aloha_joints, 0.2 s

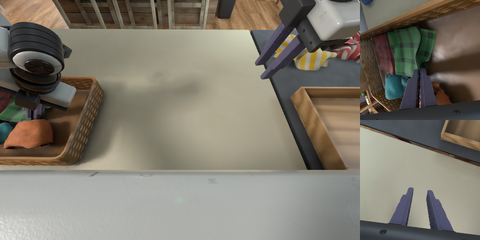R joints 133 50 -113 117 -72 82 -37, 426 -209 906, 21 0 -98, -96 -17 -21, 30. L joints 118 55 -127 128 79 -110 67, 352 405 810, 0 68 -74, 0 -74 -68, 4. Torso joints 194. Base. Head 0 60. Camera 137 0 1146, 50 0 -87, 0 -100 0
[2.067, 0.953, -2.208, 2.234, 1.384, -1.918, 1.172, 0.03, 2.319, 0.865, -1.973, 2.044, -1.257, 1.436, -0.652, 0.24, 0.194, 0.000, 0.000, 0.000, 0.000, 1.046]

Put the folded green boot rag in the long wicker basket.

[2.065, 0.951, -2.208, 2.234, 1.385, -1.917, 1.174, 0.04, 2.318, 0.865, -1.973, 2.044, -1.257, 1.436, -0.652, 0.24, 0.194, 0.000, 0.000, 0.000, -0.001, 1.045]
